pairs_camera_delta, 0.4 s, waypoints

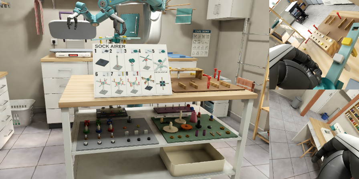R -545 -540 1783, -5 97 23, -59 15 -79, 27, tips 15 18 124, 15 76 125, 6 44 75. L -108 -387 1422, -2 96 27, -100 0 -6, 0, tips 20 -51 118, 24 -62 125, 6 -63 124. Base. Camera 1208, 2 -96 -27

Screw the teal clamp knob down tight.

R: position x=-1 y=+1 z=+0 rotation rx=+0.0 ry=+0.0 rz=-0.1 grip=-1 thumb thumb_x=+0 thumb_y=+1 thumb_z=+0 index index_x=+0 index_y=+1 index_z=+0 middle middle_x=+0 middle_y=+0 middle_z=+0 | L: position x=-4 y=+0 z=+2 rotation rx=+0.0 ry=-0.1 rz=+0.3 grip=+52 thumb thumb_x=-7 thumb_y=+48 thumb_z=+5 index index_x=+0 index_y=-10 index_z=+0 middle middle_x=+0 middle_y=-10 middle_z=+1 | base forward=-1 left=+0 turn_left=+0.0
